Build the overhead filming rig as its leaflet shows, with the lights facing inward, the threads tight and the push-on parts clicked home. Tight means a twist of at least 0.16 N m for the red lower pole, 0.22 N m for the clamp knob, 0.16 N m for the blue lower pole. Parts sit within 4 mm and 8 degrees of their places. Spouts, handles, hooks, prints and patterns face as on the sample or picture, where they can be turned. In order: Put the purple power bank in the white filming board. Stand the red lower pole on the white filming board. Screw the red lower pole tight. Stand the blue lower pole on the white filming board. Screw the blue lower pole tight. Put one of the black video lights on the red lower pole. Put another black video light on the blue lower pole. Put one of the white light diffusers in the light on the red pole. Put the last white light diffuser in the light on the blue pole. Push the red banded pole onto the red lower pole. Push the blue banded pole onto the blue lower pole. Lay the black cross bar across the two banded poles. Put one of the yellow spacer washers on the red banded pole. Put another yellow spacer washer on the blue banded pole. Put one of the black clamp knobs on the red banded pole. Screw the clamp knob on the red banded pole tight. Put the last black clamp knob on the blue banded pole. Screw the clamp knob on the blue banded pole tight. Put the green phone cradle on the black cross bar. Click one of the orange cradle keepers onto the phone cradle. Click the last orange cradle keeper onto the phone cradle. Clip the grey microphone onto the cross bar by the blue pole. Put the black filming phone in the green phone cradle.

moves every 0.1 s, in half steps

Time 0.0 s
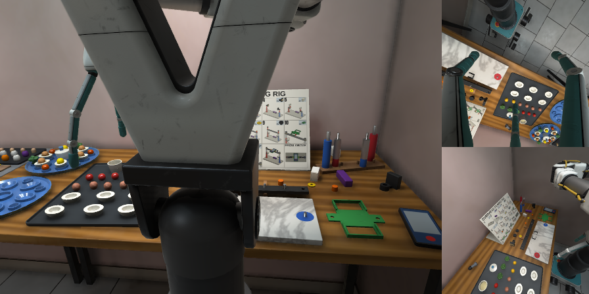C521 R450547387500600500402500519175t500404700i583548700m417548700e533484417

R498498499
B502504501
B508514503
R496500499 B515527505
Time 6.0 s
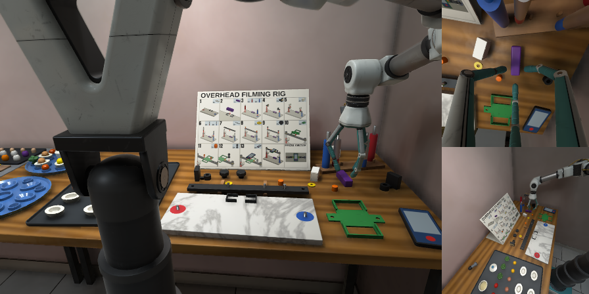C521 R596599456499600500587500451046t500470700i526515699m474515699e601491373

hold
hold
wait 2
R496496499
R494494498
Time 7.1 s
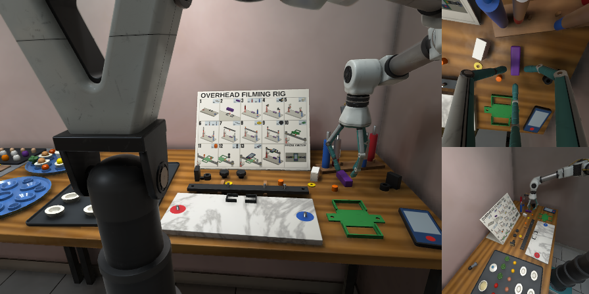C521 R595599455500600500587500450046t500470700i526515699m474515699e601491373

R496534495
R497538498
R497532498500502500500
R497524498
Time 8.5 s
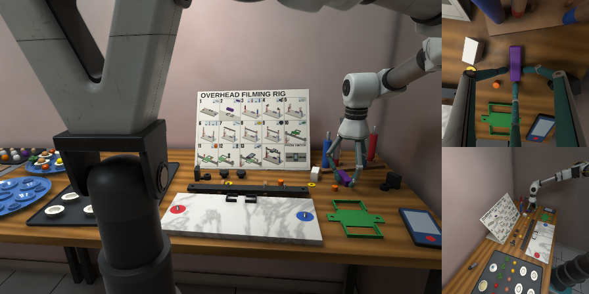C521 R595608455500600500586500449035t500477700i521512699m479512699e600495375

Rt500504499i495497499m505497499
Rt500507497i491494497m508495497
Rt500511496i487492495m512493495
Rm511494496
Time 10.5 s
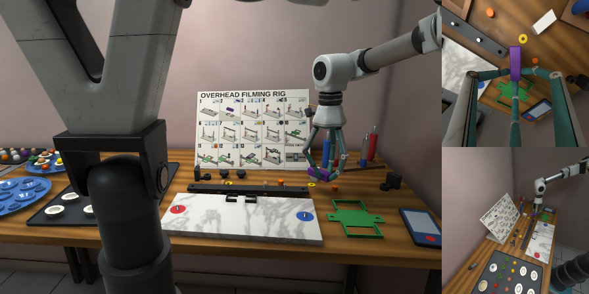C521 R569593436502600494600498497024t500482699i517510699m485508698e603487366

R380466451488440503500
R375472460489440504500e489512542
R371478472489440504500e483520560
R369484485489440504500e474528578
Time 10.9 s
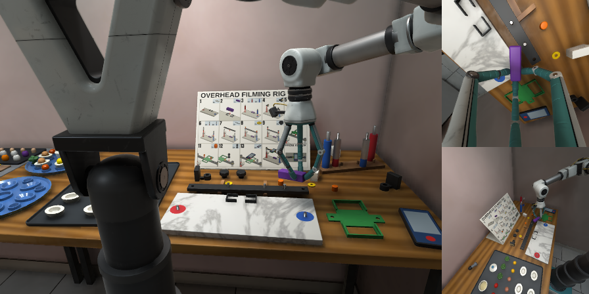C521 R548589430504599488595500532024t500482699i517510699m485508698e602490373

R367490498488442506500e463538594
R367498508488442506500e453542604
R372510512487442508500e444544606
R382522512488444509500
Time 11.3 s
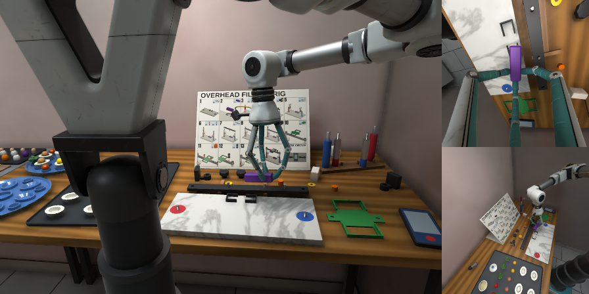C521 R529589431505599483580506559024t500482699i517510699m485508698e594497391

R411530509491454508500
R445532504494468505500i488490495
R474522501498482503500
hold
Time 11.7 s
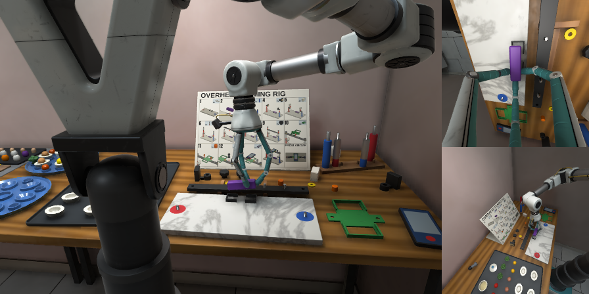C521 R517594432506598480565512575024t500482699i517510699m486508698e587502401

hold
hold
hold
hold
R498508496
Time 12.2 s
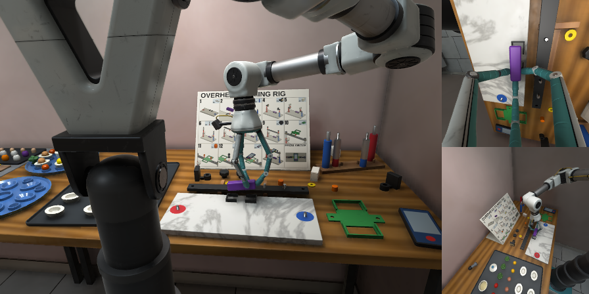C521 R517594432505598480564512576024t500482699i517510699m486508698e587503401

R498518496
R500526497
R498526499
R498520499501500498500
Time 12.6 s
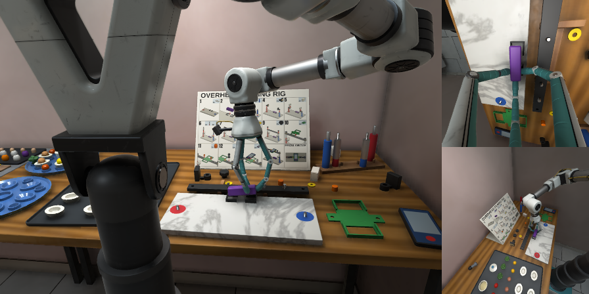C521 R517599432505598480564512576024t500482699i517510699m486508698e586504401

R496512499
R491506498
R488502499500500500500
R491500498500500503500
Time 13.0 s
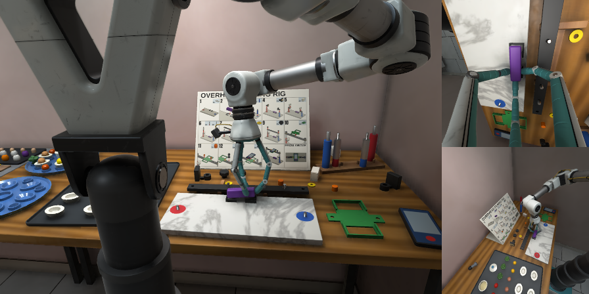C521 R517600432506598480564511576024t500482699i517510699m485508698e585505402

R496502499501500508500i488489495m508495497
R501504498502502511500
R504506498502502514500
R503504502502502511500
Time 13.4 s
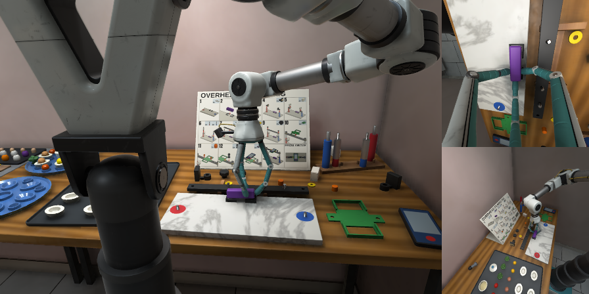C521 R517602432499598481564515575024t500482699i517510699m485508698e587505399

R504500505502500507500
R499500502509500502500
R499502494517500498500
R497506488526500495500
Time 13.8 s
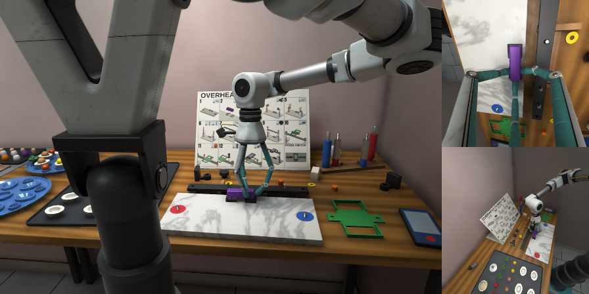C521 R517602433498599485564513576024t500481699i517509699m485508698e589505396

R498508486529500494500
R497506488522500497500
R497502490514500498500
Rm507496498
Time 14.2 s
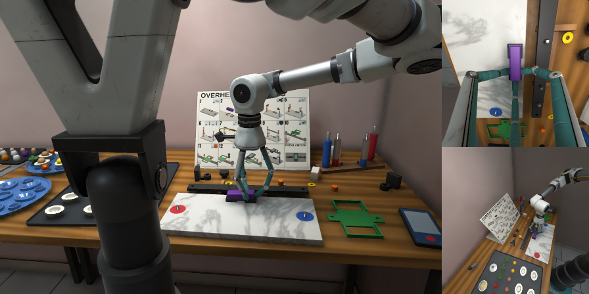C521 R517603432500600500564500577024t500481699i517509699m485508698e591504392

R498502496503500500500
hold
hold
hold
R497500498t500505499i494494498m504498499
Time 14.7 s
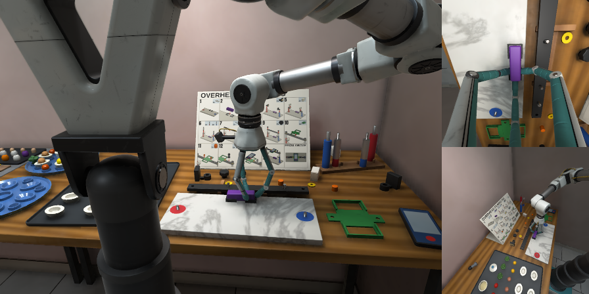C521 R517603432500600501564499577024t500481699i517509699m485508698e591504392

R498496496t500499500i500500501m501500500
R498482496i501500500m499500500
R498466499t500499500i501501500m498501500
R497454500t500499500i501501499m498501500
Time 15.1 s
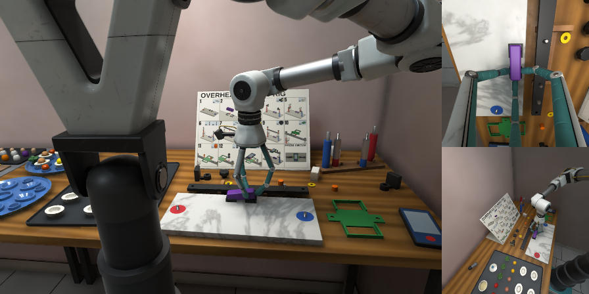C521 R517600432500600500564499577028t500479699i519511699m484509699e592503391

R498452499t500497500i502501500m497502500
R497464498t500494500i505503500m494504500
Rt500494500m494504500
Rm495503501
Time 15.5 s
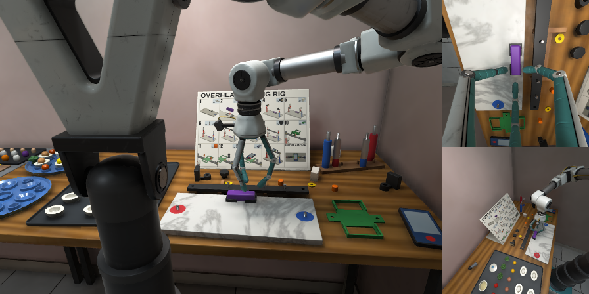C521 R517595432500600500564500577041t500473699i523514699m477513699e593501391

hold
Ri501500501
hold
R504494501t500496500i504502500m496502500
R516488502501502498500
R540476510501504498500m497502500
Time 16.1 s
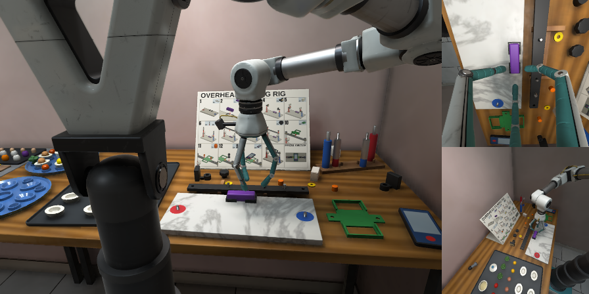C521 R519594432501600501564499576050t500468699i527516699m472516700e593500391

R570462517501508496500i501501500
R593452522501512496500
R608448525501514496500
R614446527504514495500
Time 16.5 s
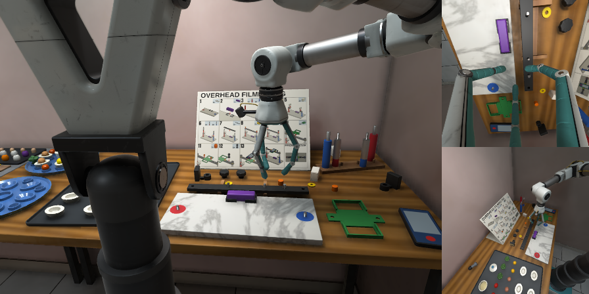C521 R535586436503600501569497572051t500468699i528516699m472516700e598493382

R614444527504512495500
R616444529502512494500
R615444530502514494500
R615446533502514494500
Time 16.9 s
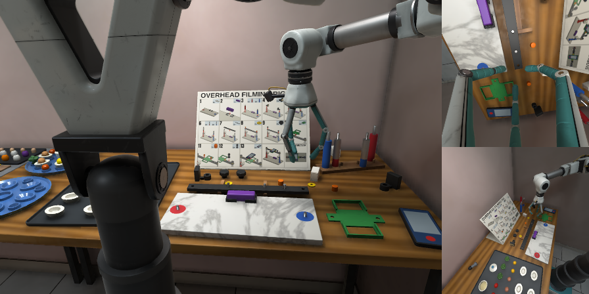C521 R555577441506600502575494566051t500468699i528516699m472516700e603486372

R614450537504514495500
R615454543504514495500
R613458549504514495500e505480484
R611462555505514494500e502480497
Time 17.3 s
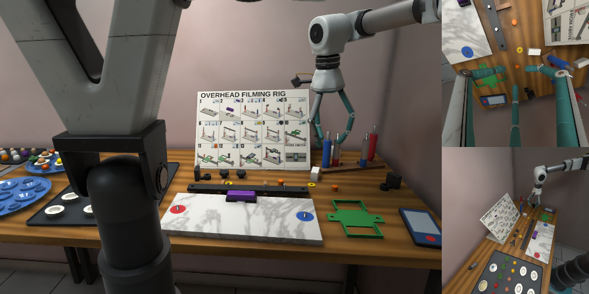C521 R576570449508600503580491560051t500468699i528516699m472516700e604482366

R608466563505514494500e499488512
R607472567505514494500
R605478573505514494500
R602482578505514494500
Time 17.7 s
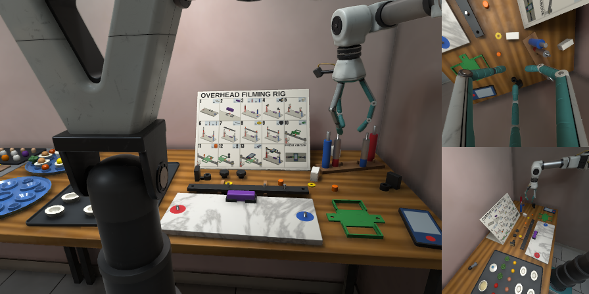C521 R592566459511599504584488554051t500468699i528516699m472516700e604481370

R598488583505514494500
R594492587505512494500
R593496589505512494500
R590500590505514494500
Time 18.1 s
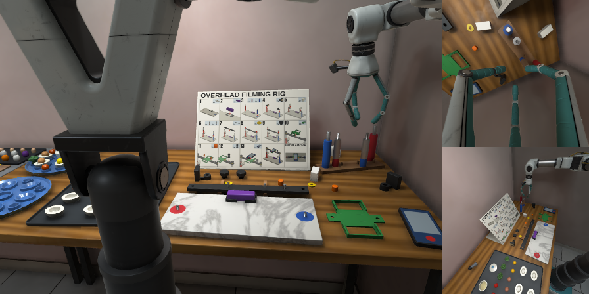C521 R612565476514599505588485546051t500468699i528516699m472516700e601482381

R590506590505514494500
R587518587505514494500
R582532584508514493500
R564542565508514493500
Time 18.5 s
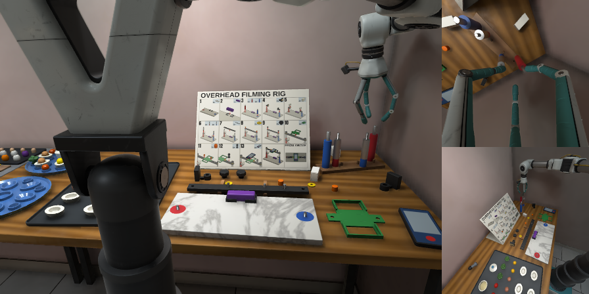C521 R626568489516598506591483539051t500468699i528516699m472516700e593485398

R542544541505510494500
R520534517504506495500
R506518505
hold
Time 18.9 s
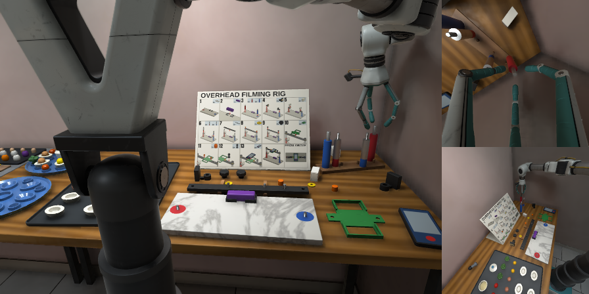C521 R632575495519598507592480534051t500468699i528516699m472516700e588488406

hold
hold
hold
R496512495t500502500i498499500m503499500
R496530495t500504500i496498500m504497500
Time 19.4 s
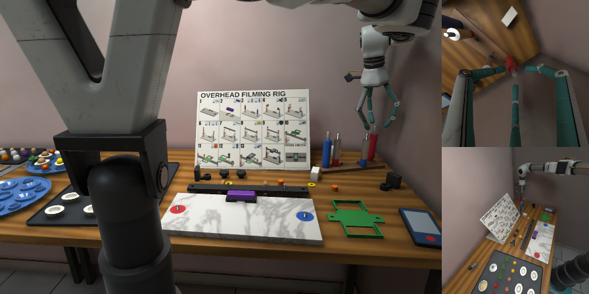C521 R632575495519598507592479534050t500469699i528516699m473516700e588488406

R496548495i496498500m504497500
R499556494t500504500i496498500m504497500
R499550494t500504500i496498500m505498500
R496538495t500504500i496498500m505498500
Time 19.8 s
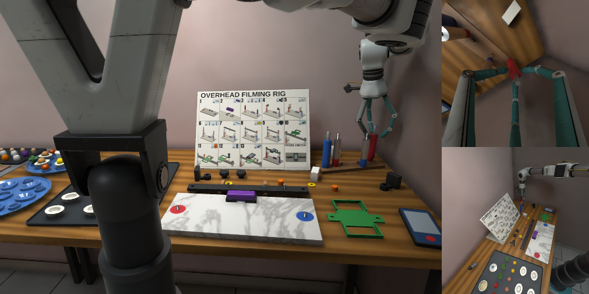C521 R632585495519598507592479534038t500474699i522513699m478512700e586493407

R495520496501500498500t500504500i496498500m504498500
Rt500504500i496498500m504497500
Rt500504500i496497500m504497500
Rt500504500i496497500m504498500
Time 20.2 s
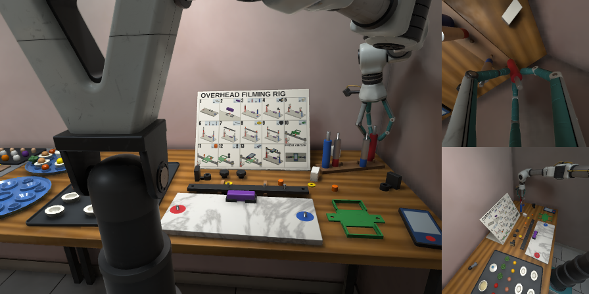C521 R632588495520598508592479534025t500480699i517510699m484509700e585494408

Rt500503500i496498500m504498500
Rt500499501i499499500m501499500
Rt500504498i493496497m508496497
Rt500510496i486492494m514492494
Rt500513495i483490493m518490493
hold
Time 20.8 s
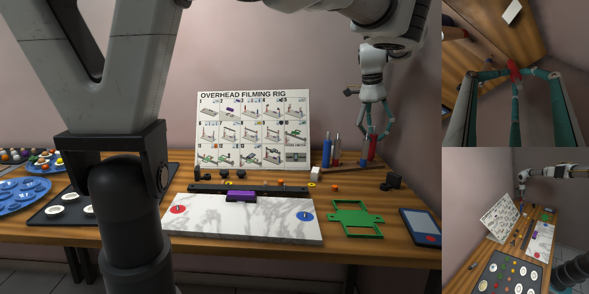C521 R632588495520598508592479534021t500482698i515508699m486507699e585494408

hold
Rt500511497
hold
R495492496
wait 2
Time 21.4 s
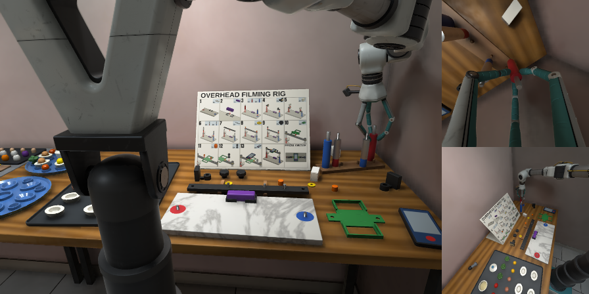C521 R632588495520598508592479534021t500482698i515508699m486507699e585494407

hold
R496480495
R496462495500498500500
R496434495497490500500
R494408495496480502500
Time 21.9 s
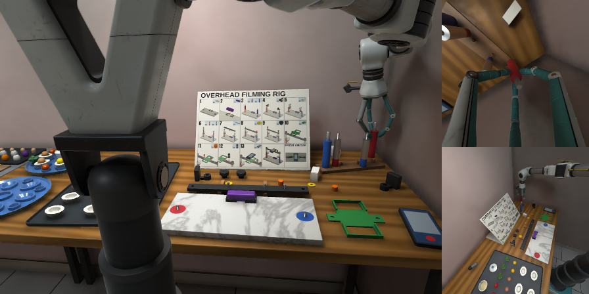C521 R632583494520598507591479535021t500482698i515508699m486507699e587492406

R485384496495470504500
R474372491493460502500
R455372487492454504500
R436380482492448504500
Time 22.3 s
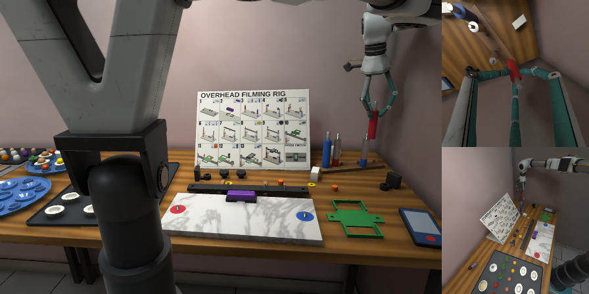C521 R629563494516598508582482555021t500482698i515508699m486507699e591483401

R412398477492448504500
R395418474494446505500
R381442469494450505500
R372462467494452505500
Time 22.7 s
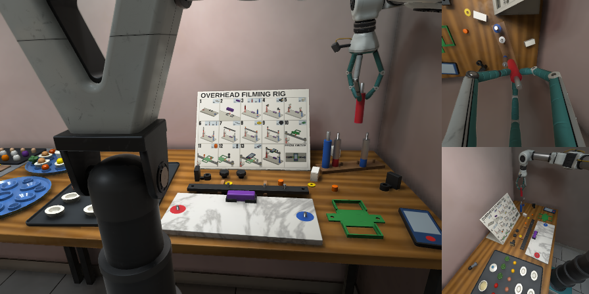C521 R612549490512599509561486578021t500482698i515508699m486507699e596478394

R368480467495456504500
R365490467496458505500
R366496466496460505500
R363498466496460505500e503502492
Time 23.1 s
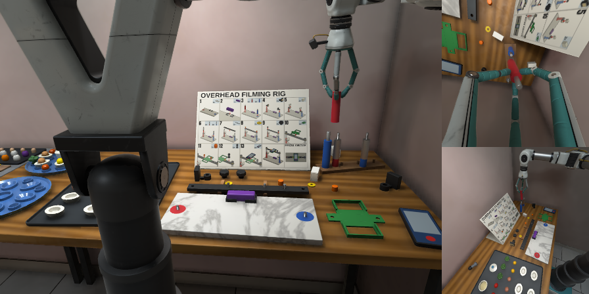C521 R590547485508599509540489591021t500482698i515508699m486507699e597479390

R363498466496460505500
R363498466498460503500
R366500463498460503500
R367504458499460504500
